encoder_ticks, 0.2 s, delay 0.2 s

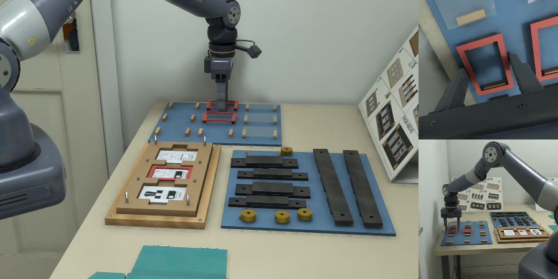R joints -14 64 53 0 63 51, 641 151 22, -1 0 -100, -59 -81 0, 59. Torso joints 492. Base. Camera -37 -962 480, 46 80 -40, 86 -50 -2
1884,2778,2651,2052,2766,2624,59,492,0,0,2048

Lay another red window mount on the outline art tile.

1884,2772,2650,2052,2774,2624,53,492,0,0,2048
